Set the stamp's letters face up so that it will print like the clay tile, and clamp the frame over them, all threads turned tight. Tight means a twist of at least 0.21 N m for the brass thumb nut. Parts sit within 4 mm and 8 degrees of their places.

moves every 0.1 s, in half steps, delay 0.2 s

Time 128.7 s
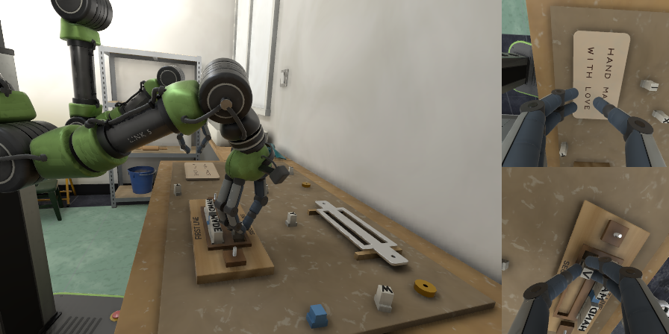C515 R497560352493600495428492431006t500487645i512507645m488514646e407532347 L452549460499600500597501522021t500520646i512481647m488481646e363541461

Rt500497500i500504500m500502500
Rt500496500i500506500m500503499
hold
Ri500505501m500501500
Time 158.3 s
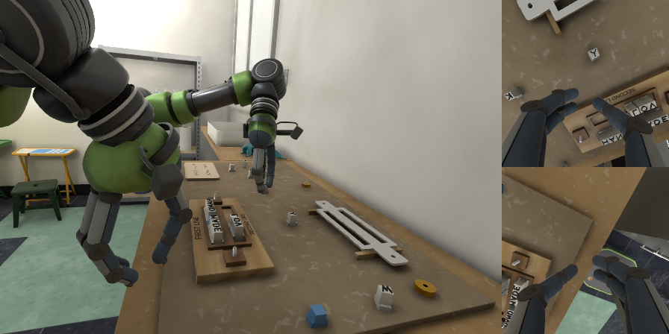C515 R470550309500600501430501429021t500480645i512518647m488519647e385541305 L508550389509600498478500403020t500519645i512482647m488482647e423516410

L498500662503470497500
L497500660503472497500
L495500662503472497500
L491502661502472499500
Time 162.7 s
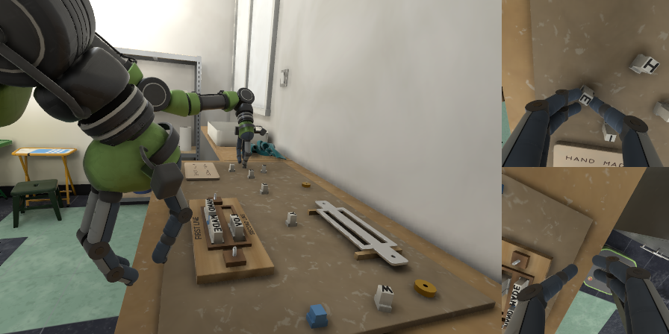C515 R470550310500600500430501429021t500480645i512518647m488519647e385541305 L495564487499600504531504405008t500513645i512486647m488488646e419507453

Lt500498500
Li500505498
hold
L498496500t500496499i500505498m500501500
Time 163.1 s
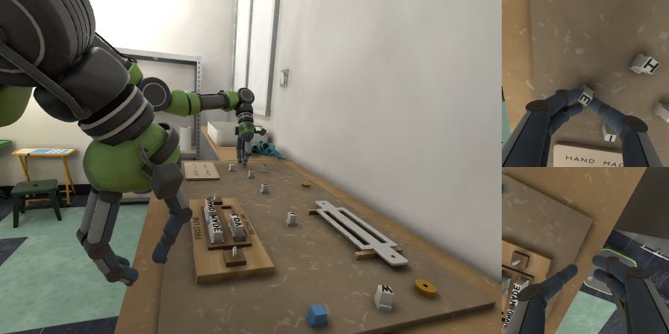C515 R470550310500600500430501429021t500480645i512518647m488519647e385541305 L495564487499600504531504405008t500513645i512487647m488489646e419507453

L499482498
L501462496500502498500
L517432490504506493500
L540414481508514484500
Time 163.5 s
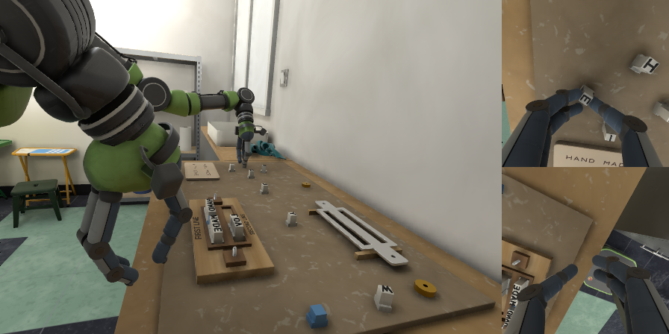C515 R470550310500600500430500429021t500480645i512518647m488519647e385541305 L495563487499600504531504405007t500513645i512487647m488490646e419507453

L567420453516534471500
L589440423524556463500
L599464395531578460500
L600480381536590462500
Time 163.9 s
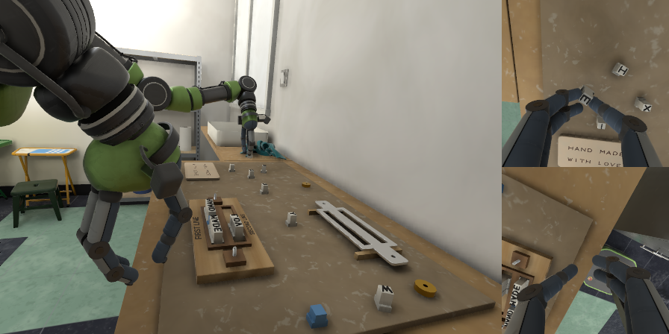C515 R470550310500600500430500429021t500480645i512518647m488519647e385541305 L503550483510599509520507402007t500513645i512487647m488490646e421507449

L595488369544600464500
L587490365550606465500
L575490364557612471500
L562490367560616474500
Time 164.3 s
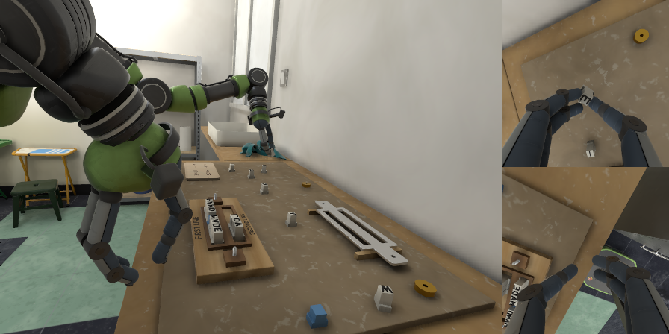C515 R470550309500600500430500429021t500480645i512518647m488519647e385541305 L521547464539591518473529408007t500513645i512487647m488490646e425509437

L547490370565618481500
L534492372565620489500
L517494374566620498500
L503494375567618504500
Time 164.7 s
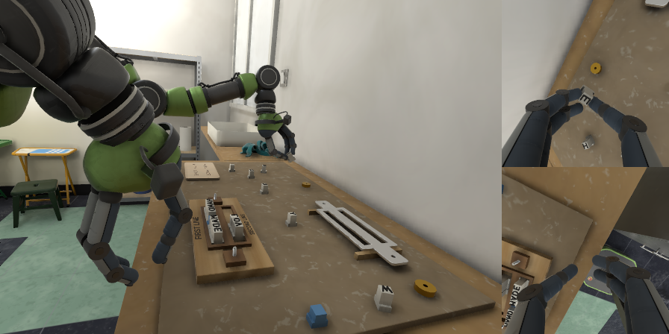C515 R470550309500600500430501429021t500480645i512518647m488519647e385541305 L532545442562578513433561457007t500513645i512487647m488490646e427511424

L487498373567618513500
L473500368565618520500
L458502364561618528500
L447504359556616531500
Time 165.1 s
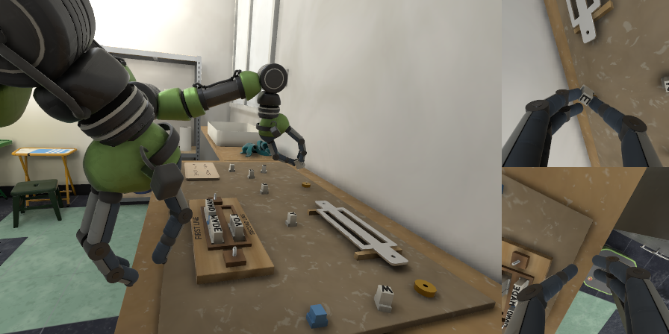C515 R470550309500600500430501429021t500480645i512518647m488519647e385541305 L533545421564577499427560532007t500513645i512487647m488490646e426513412

L435506358551610535500
L429506356545604536500
L422504359536598538500
L418504360530594538500
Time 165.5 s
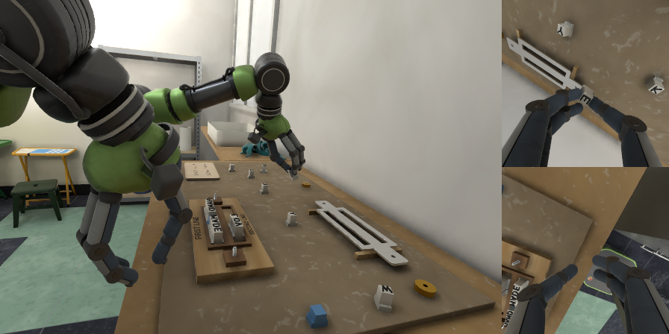C515 R470550309500600500430501429021t500480645i512518647m488519647e385541305 L524546397544589489460530586007t500513645i512487647m488490646e424514399

L412504365523590539500
L410504366519590540500
L414504367515594537500
L423504369512598534500
